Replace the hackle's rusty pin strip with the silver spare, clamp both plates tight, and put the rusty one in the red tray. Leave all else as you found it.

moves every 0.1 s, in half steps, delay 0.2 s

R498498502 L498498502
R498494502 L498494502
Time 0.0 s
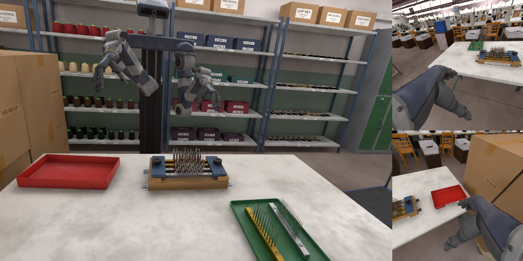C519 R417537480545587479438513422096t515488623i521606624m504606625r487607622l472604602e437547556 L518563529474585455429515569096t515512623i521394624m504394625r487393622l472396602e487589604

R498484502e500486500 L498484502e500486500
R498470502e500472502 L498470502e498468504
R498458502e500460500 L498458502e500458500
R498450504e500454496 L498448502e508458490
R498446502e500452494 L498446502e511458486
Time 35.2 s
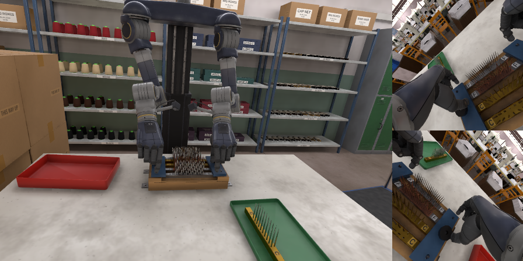C519 R473585405500600501535501406034t508510624i515575626m506543574r490540566l478539559e457551503 L522585412500600500494500600030t521486625i515425626m506457574r490460566l479461560e547553510

R525498535t513505501 L529500527t489500500
R512498541t515497502 L514502539t490506501
R494500540t513489503 L500502542t491511502
R475504529t508484504 L481502535t495516502
R463502517t502482503 L467502525t500517502
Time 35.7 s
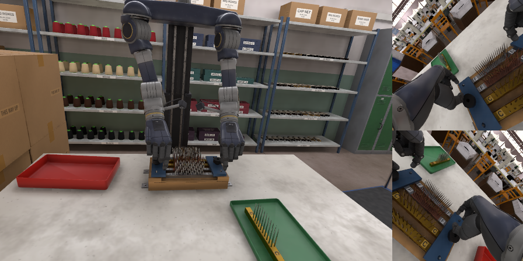C519 R478584409500600500536500407010t517534621i515575626m506543574r490540566l478539559e456552507 L529584415500600499494501600012t512468622i515425626m506457574r490460566l479461560e546554515

R463502513t497484502 L467502521t505513502
R470504511t494489501 L475502519t508507501
R484502509t493497500 L490500512t506499501
Rt494504500 Lt503495500
L502500504t502494500
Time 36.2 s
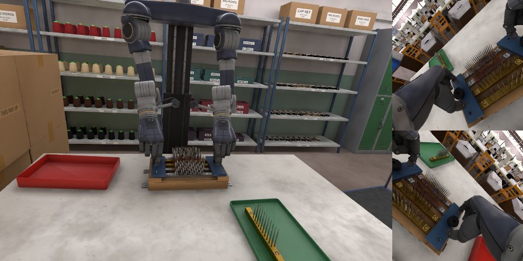C519 R471585413500600500535500406031t520513625i515575626m506543574r490540566l478539559e451554510 L523585421500600500494500600032t513488625i515425626m506457574r490460566l479461560e544556520

Rt498505500
R500498502
hold
hold
hold
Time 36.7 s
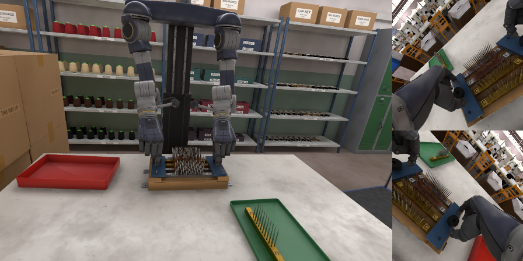C519 R471585414500600500535500406026t515518625i515575626m506543574r490540566l478539559e450555511 L523585422500600500494500600026t515482625i515425626m506457574r490460566l479461560e544556520

hold
R502500502
L500498502
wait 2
R497498482 L491500484
R495498464 L485500467
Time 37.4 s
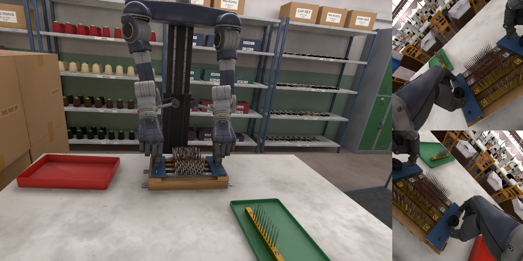C519 R472585414500600500535500406025t515519625i515575626m506543574r490540566l478539559e450554511 L523585422500600500494500600026t515482625i515425626m506457574r490460566l479461560e544556520

R500500462 L489500464
R509498466t500504499e529484473 L499498466
R521498477t502507499e527486481 L513498472t498494499
R532498489t503507499 L525498481t497493499
R536498503t506507499 L534498493t495493499
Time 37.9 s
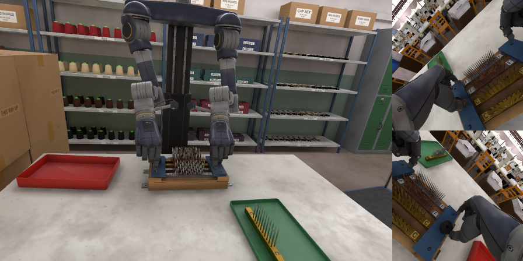C519 R471585406500600501535501406030t512514625i515575626m506543574r490540566l478539559e456552504 L521585415500600500494500600030t518486625i515425626m506457574r490460566l479461560e546554512

R535496517t508505500 L538498507t492496499e512500508
R527498531t509500501 L533500523t491500500
R514500539t509495501 L523502535t492505500
R497502538t506490502 L502502538t494509501
R479502531t503488502 L487502535t497512502
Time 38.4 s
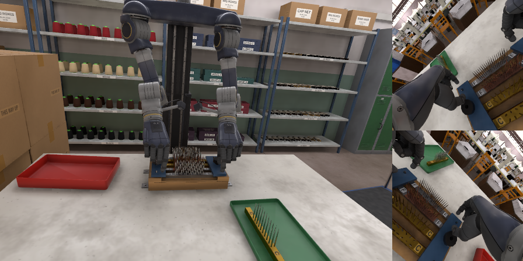C519 R478585406500600500535500406015t514529623i515575626m506543574r490540566l478539559e458551505 L528584412500600499494501600016t516472623i515425626m506457574r490460566l479461560e548553512

R467502519t499488502 L473502525t501513502
R462502504t495489501 L463502513t504511501
R464502489t492492500 L462500498t507507501
R473502477t491497500 L469500485t509501501
R489500470t491503500 L483500473t509496501
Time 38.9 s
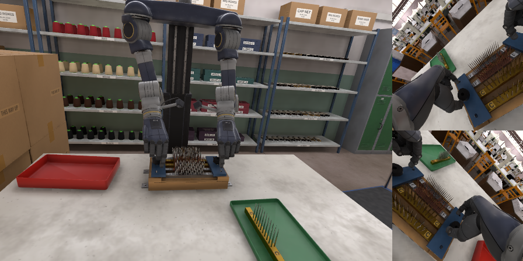C519 R475584412500600500535500406028t524516625i515575626m506543574r490540566l478539559e453553509 L526585419500600500494500600030t506485624i515425626m506457574r490460566l479461560e546555518

R505500470t493507500 L497500472t505494500
R521498479t497509500 L513498474t502492500
R528496491t501509499 L525498483t500493499
R532496503t504509499 L532498495t497493499
R533496515t507508500 L536498509t493496499
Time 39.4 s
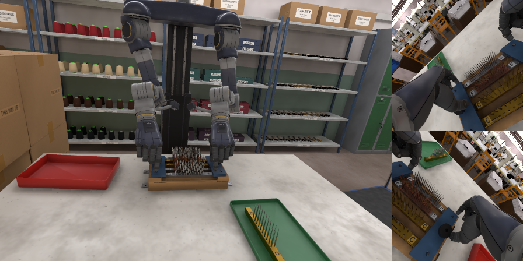C519 R472585405500600501535501406032t509512624i515575626m506543574r490540566l478539559e457551503 L521585413500600500494500600030t520486625i515425626m506457574r490460566l479461560e547553511

R529498529t510504501 L531500523t491499500
R516500539t512498502 L523502533t489504501
R498502540t511491502 L506502538t490510501
R481504535t508486502 L490504540t493515502
R467502521t502485502 L473504531t497518502
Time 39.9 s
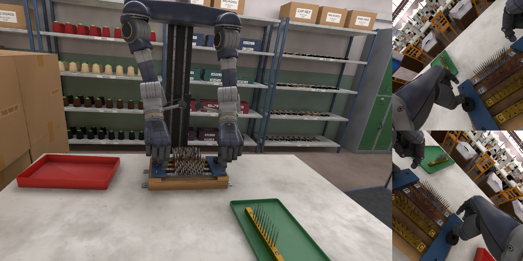C519 R478584407500600500535500406012t513532622i515575626m506543574r490540566l478539559e457552506 L528584414500600499494501600012t517468622i515425626m506457574r490460566l479461560e547554514

R462502504t498489501e498502502 L461502516t502516502
R467502487t495494501 L462500497t506510501
R479500475t494499500 L471502483t508503501
R493498470t495503500 L485500475t506499501
R507500474t497505500 L499498472t504495500
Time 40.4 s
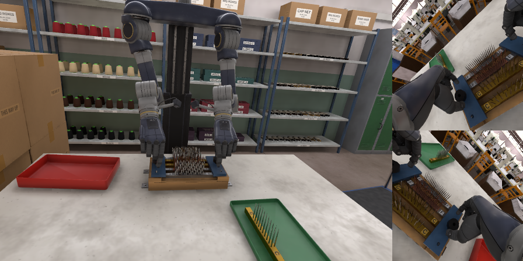C519 R472585411500600500535500406032t520512625i515575626m506543574r490540566l478539559e454553508 L523584419500600500494500600033t510489624i515425626m506457574r490460566l479461560e546555516

R521498483t500506500 L513498476t502493500
R530498491t502507500 L525498485t500491500
R534498505t504506499 L532498495t497491500
R533498517t507504500 L538498505t493491499
R527500531t509499500 L535500519t489495499
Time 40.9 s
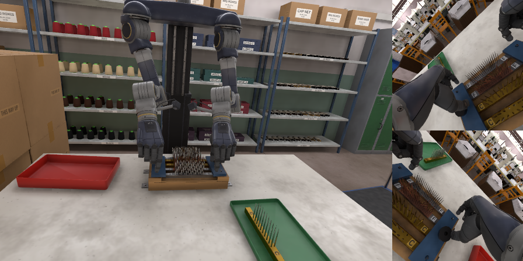C519 R473585404500600501535501406029t510515625i515575626m506543574r490540566l478539559e458550503 L522585412500600500494500600033t520488625i515425626m506457574r490460566l479461560e547553510

R516502539t508494501 L527502533t487501500
R517502533t504490502 L506504540t489508501
R517500525t500490502 L488502540t495511501
R501500524t498497501 L493500534t500510501
R479500527t497500500 L503502528t503507501
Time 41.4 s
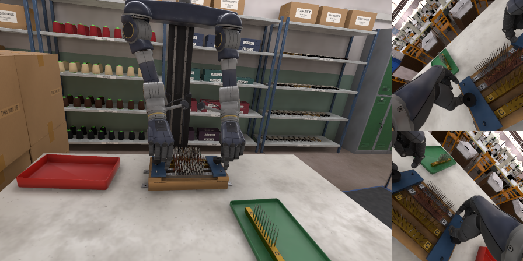C519 R480585409500600500535500406023t519521624i515575626m506543574r490540566l478539559e457552507 L529584416500600500494500600018t510474623i515425626m506457574r490460566l479461560e547554516

R467500525 L497500520t504502501
R463500517 L483500515t505499500
R468500507t499501500 L478500509
R476500499 L482498503t502498500
R488498498 L490498500
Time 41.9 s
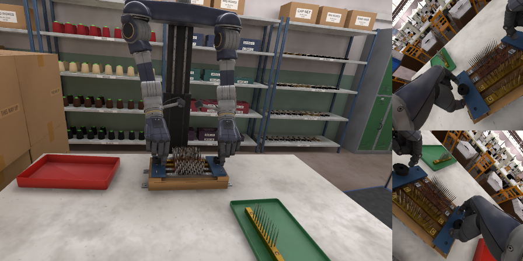C519 R475585415500600500535500406026t516518625i515575626m506543574r490540566l478539559e451554512 L527584422500600500494500600028t513483625i515425626m506457574r490460566l479461560e544556522

hold
hold
hold
hold
Rt500505500i500495500 Lt500496500i500505500
Rt500506500i500494500 Lt500495500i500506500
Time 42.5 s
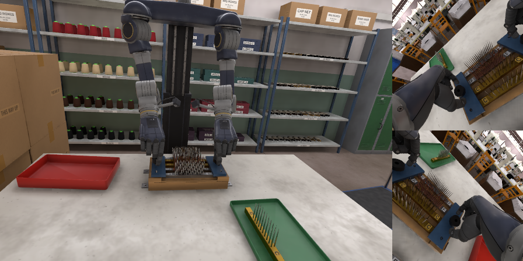C519 R472585415500600500535500406025t515519625i515575626m506543574r490540566l478539559e450555512 L525584422500600500494500600026t515481624i515425626m506457574r490460566l479461560e544556521

Rt500506500i500494500 Lt500495500i500506500
Rt500505500i500494500 Lt500495500i500506500
Rt500505500i500494500 Lt500496500i500506500
Rt500502499i500497499 Lt500498500i500502500
Rt500507498i501492498m500500499r500500499l501500499 Lt500495499i500506499l500500499
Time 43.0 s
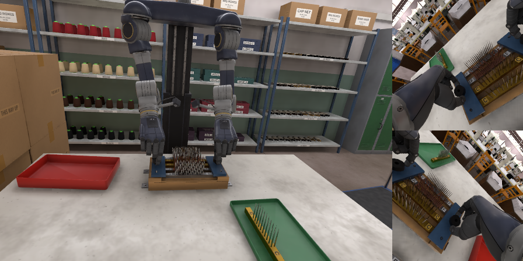C519 R472585415500600500535500406015t515525625i515568626m506543574r490540566l478539559e450555512 L525584422500600500494500600017t515476625i515432626m506457574r490460566l479461560e544556521

Rt501512496i502488496m500500497r500500497l501500497 Lt501490498i501510497m500500497r500500497l500500498
R498496502t501514496i502487496 L498496502t501487497i502514496l501500497
R498480502t501514497m500500497r500500497l501500497 L498480502m500500497r500500497
R498462502m500500497r500500497l501500498e520494491 L502462504500502500500t501486496i502514496m500500497r500500497l501499497
R486460501500504500500m500500497l500500498 L514460507500512500500m500500497
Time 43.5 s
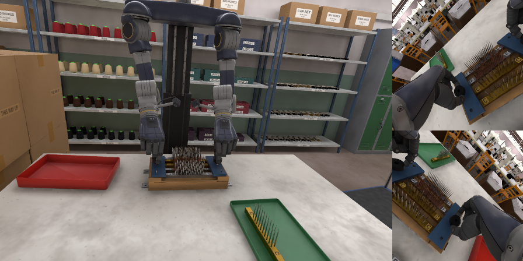C519 R472584415500600501535500406013t515527624i515566625m507543572r490540563l479539557e450555512 L524584422500600500494500600014t515474625i515434626m506456571r490460563l479461557e544556521

R470470499500508500500m500500497r500500497l500500498 L532470507500526500500m500500497r500500497l500500498
R442494494500516500500 L556492508502546500500t502486497m500500497r500500497l500500498
R422520489500522500500m500500497r500500497l500501498 L576516513502562500500
R418542489500522500500 L584534513500568500500m500500497r500499497l500499498e534494499
R430554491500518500500m500500497r499501498 L580544513498566500500
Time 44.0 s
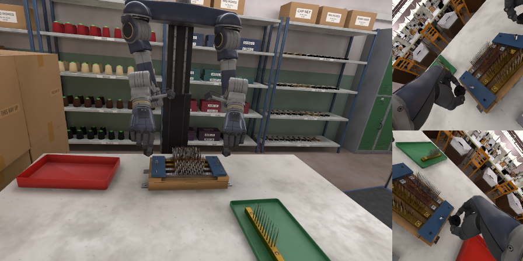C519 R463578413500600500526500404013t515527624i515566625m507544567r491540559l479539554e452554510 L534578424500600501521499598014t514474624i515434625m506456567r490460559l479461554e546555520

R456560496500512500500l500501499 L556556510498548500500
R482560499 L528564507498526500500m500499498r499499499l500499499
R494552502t502513497m500501498r500501499l500501499 L508558504500510500500
R496540504 L500546502t502488497i502512497r500499499l500499499
R500528502 L498532502t502492498i501508498r500499499
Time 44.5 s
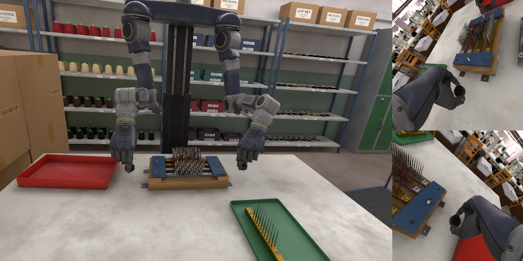C519 R450593411500600501515501401013t515527624i515566625m507544564r490541557l478541552e446555512 L549593426500600500559500580014t515474624i515434625m506456563r490458557l478459552e553554519

R500520502r500502499 L498520502t501493499i500507499m500500501r500499500
L498508502m500500502r500500501l501500501
Lr500500502l501501502
L500498502i501508498m500500502
hold
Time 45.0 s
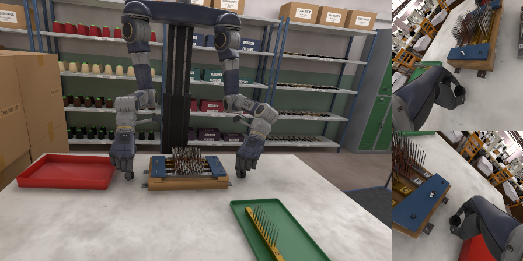C519 R450599411500600501515501401014t515527624i515566625m507545562r490543556l478541551e445556514 L549599426500600500560500580015t515475625i515433626m506456564r490458557l478459552e552554520

hold
Li501508498
R500500502t501507499i501494499 Lt500496499i500504499
Rt501500500i500499500 Lt500499500i500500501
Rt500499500i500502500 Lt500502500i500499500
Rt500497500i500503500 Lt500503500i500498500
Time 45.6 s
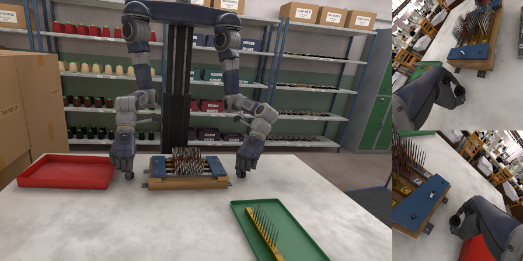C519 R450599411500600501515500401015t515526625i515567625m507545562r490543556l478541551e445556514 L549599426500600500560500580016t515475625i515433626m506456565r490458558l479459553e552554520

Rt500497500i500504500 Lt500504500i500497499
Rt500492500i500507500m500499503r500499502l500499501 Lt500507500i500492500m500500502r500500502l500500502
Rt500488500i500511500m500499506r500497503l501497503 Lt500511500i500488500m500502504r500500503
Rt500491500r500498506l500498505 Lt500508500m500500506r500499504
Rm500500506r500499504l500499503 Lm500500506r500500502l500500502
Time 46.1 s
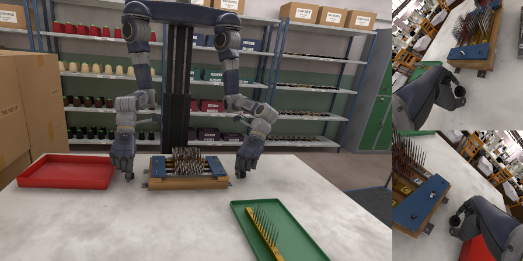C519 R450599411500600501515500401024t516520625i515574625m507544564r490542557l478541552e444556514 L549599426500600500560500580026t515481625i515426626m506456567r490458559l479459554e552554520

Rm500500506l500500502 Lr500500502
Rr500500502l501500502 Lr500500502l500500502
Lm500500501r500500502
R498488502r500500502 L498492502l500500502
R498468502m500500501r500500502l500500502 L498482502r500501501
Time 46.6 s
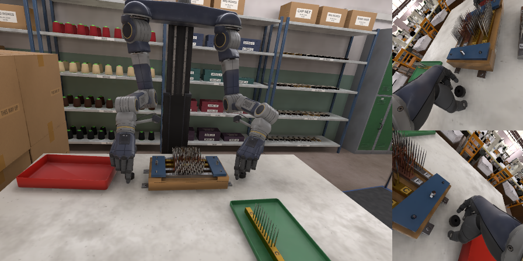C519 R450599411500600501515500401035t515512625i515581625m507543573r490540562l479539557e445556514 L549599426500600500560500580035t515488625i515419626m506456573r490457563l478459557e552554520

R504444502500494500500r500500502e520496489 L500466502
R512420504500480500500r500500502e529492475 L500452502r500501501l501501501
R524420505500460500500l500500501e531488463 L492440500500506500500
R534444505500438502500 L478432499500518500500r500501501
R538468507500424502500 L462438497500532500500
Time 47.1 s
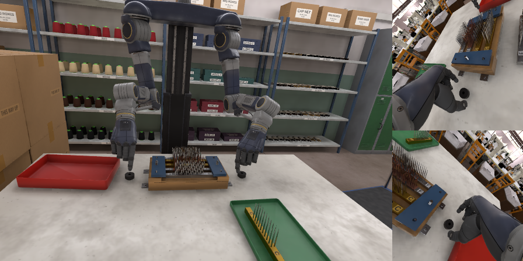C519 R452588412500600500522500402035t515512625i515581625m507543574r490540565l479539559e448555511 L549592426500600500560500580035t515488625i515419626m506456574r490458565l478460559e553554519

R538482507502422500500 L446456492500546498500
R538486505502422500500 L436472491502554498500
R538486507500420500500 L436480493502554500500
R538488507500422500500 L438486494500554500500
R538490507500422500500e512470438 L440490494500552500500
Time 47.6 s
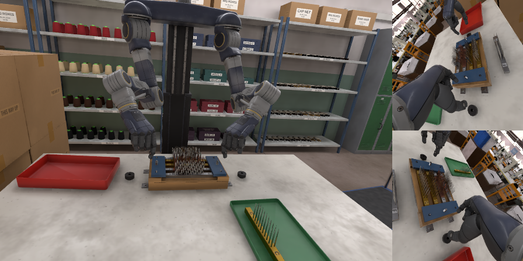C519 R462579413499600501578502437035t515512625i515581625m507543574r490540566l478539560e453551497 L538579424501600500583499556035t515488625i515419626m506456574r490459566l479460559e559549509

R538498509500426500500e510470444 L450504496502542500500
R536514507500432500500e504474454 L466528497500528500500
R526532507500450500500 L482540499500514500500
R512546504500478500500 L492540502500504500500
R502546504500496500500 L498532504
